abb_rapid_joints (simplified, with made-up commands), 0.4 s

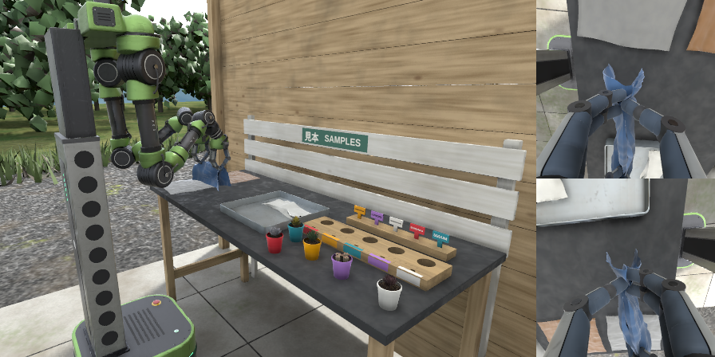R joints -25 -3 130 -15 -90 -160, 437 -89 974, 0 0 -100, -100 0 0, 0, tips 0 -5 141, 12 7 144, -12 7 144. L joints -26 -3 131 -16 -91 -160, 429 86 977, 0 0 -100, 100 0 0, 0, tips 0 3 141, 12 -7 146, -12 -11 144. Torso joints 654. Base. Camera -304 -1478 1320, 57 78 -25, 81 -59 -1
T_ROB_R: MoveAbsJ [-24.6,-2.9,130.3,-15.3,-90.0,-160.5], v10, fine, tool0;
T_ROB_R: g_MoveTo 0.0;
T_ROB_R: Set_thumb [0.0,-5.3,141.0];
T_ROB_R: Set_index [11.5,6.8,143.8];
T_ROB_R: Set_middle [-11.5,6.5,144.1];
T_ROB_L: MoveAbsJ [-25.9,-3.3,131.4,-16.3,-91.1,-160.0], v10, fine, tool0;
T_ROB_L: g_MoveTo 0.0;
T_ROB_L: Set_thumb [0.0,2.6,140.5];
T_ROB_L: Set_index [11.5,-7.3,145.6];
T_ROB_L: Set_middle [-11.5,-11.1,143.5];
Set_torso [654.3];
Set_base [0.0,0.0,0.0];

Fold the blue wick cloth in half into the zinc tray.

T_ROB_R: MoveAbsJ [-24.6,-3.1,130.6,-15.3,-90.1,-160.6], v10, fine, tool0;
T_ROB_R: Set_thumb [0.0,14.4,129.1];
T_ROB_R: Set_index [11.5,-10.0,134.9];
T_ROB_R: Set_middle [-11.5,-11.3,135.1];
T_ROB_L: MoveAbsJ [-26.0,-3.4,131.5,-16.3,-91.3,-160.0], v10, fine, tool0;
T_ROB_L: Set_thumb [0.0,-16.1,129.2];
T_ROB_L: Set_index [11.5,15.5,133.5];
T_ROB_L: Set_middle [-11.5,3.8,136.5];
